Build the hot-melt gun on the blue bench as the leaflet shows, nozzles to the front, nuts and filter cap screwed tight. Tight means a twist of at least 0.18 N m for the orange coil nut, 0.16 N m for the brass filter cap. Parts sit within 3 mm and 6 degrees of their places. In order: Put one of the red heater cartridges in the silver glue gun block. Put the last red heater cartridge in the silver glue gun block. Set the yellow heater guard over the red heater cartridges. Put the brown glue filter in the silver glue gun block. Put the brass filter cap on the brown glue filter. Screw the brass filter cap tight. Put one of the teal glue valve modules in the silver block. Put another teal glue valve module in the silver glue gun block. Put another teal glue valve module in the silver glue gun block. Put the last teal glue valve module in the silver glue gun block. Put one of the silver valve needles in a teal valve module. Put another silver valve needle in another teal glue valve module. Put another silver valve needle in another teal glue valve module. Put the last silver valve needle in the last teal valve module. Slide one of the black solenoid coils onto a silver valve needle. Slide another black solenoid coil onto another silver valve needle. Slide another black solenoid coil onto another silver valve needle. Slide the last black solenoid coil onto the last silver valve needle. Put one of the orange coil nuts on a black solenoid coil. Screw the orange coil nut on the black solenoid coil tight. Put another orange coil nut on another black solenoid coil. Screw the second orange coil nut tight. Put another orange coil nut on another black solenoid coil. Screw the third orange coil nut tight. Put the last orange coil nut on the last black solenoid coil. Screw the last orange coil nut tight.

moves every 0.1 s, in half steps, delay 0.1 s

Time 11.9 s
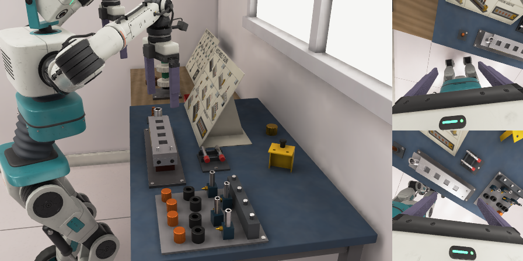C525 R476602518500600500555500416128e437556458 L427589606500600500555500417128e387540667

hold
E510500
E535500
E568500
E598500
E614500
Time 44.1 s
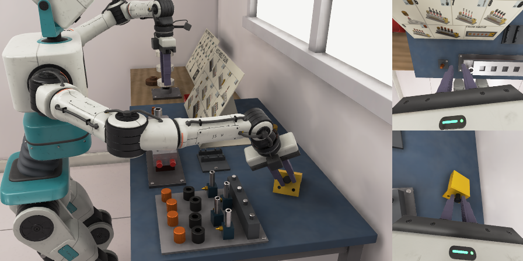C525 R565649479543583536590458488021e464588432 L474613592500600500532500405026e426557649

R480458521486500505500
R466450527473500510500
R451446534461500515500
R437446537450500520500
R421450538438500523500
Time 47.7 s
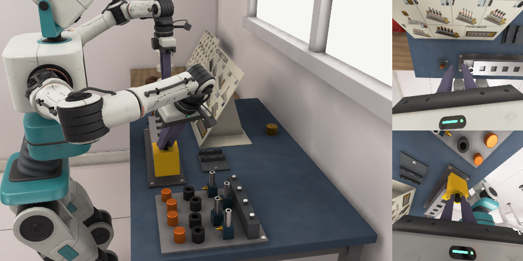C525 R477628496463585538420492440021e448572419 L474613592500600500532500405026e426557649

R498504522
R499502512
hold
R500500500
hold
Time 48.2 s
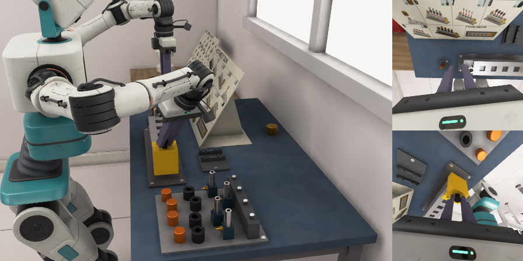C525 R477629500462586534420488441021e452570422 L474613592500600500532500405026e426557649

hold
hold
R500504500
R502510500502500500500
R500516500
R500518500
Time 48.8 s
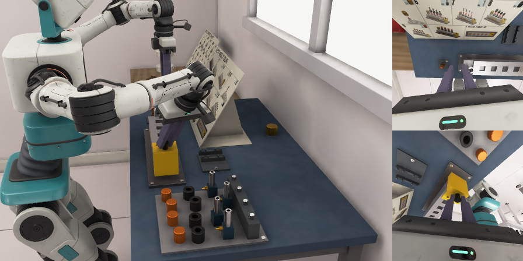C525 R477630500462586534420489441021e452570422 L474613592500600500532500405026e426557649

R500516500
R500512500e502496502
R500506500
R500502500
hold
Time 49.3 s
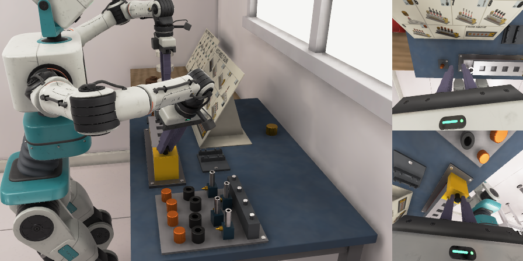C525 R477634500462586535420489441021e452570422 L474613592500600500532500405026e426557649

hold
R500500500
hold
hold
hold
R500500500500500500514
R500500500500500500511
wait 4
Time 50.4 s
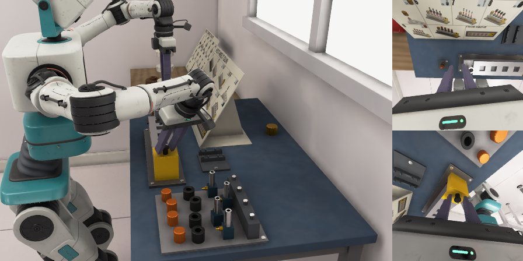C525 R477634500462586535420489441035e452570422 L474613592500600500532500405026e426557649

R502494498
R507482492
R511472491
R513468491498496500500
R513472491494490498500
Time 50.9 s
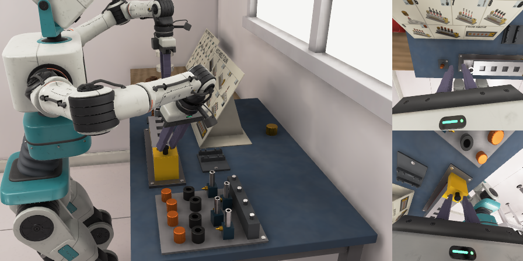C525 R478631499462586535420489441032e451570422 L474613592500600500532500405026e426557649

R513484491491480491500
R515492491487470487500
R523494490487466485500
R529496488487464483500
R533496487487464481500e518472527
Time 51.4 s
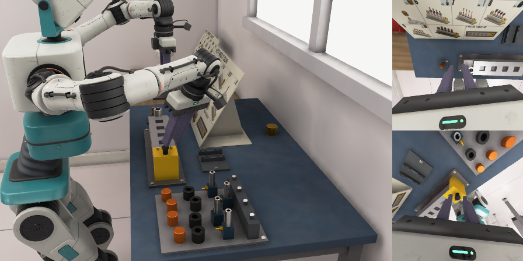C525 R483626496465592519434490426032e457565427 L474613592500600500532500405026e426557649

R537496487488464479504
R541496489490462479500
R545498489492462479500
R549500488494464477500
R551500488496464478504
